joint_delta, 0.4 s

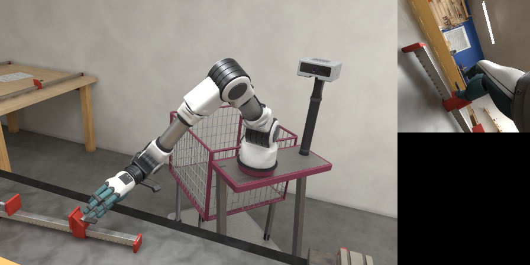R joints 56 46 -36 116 -27 -71 1, 440 -788 74, 11 -78 -61, 73 -36 58, 54, tips 24 37 125, 21 106 124, 4 106 125, -12 50 118. Camera 1209 -862 667, -82 41 -41, 42 90 6

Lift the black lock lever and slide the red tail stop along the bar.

R491525514461530527499501t500500501i500500500r500500500
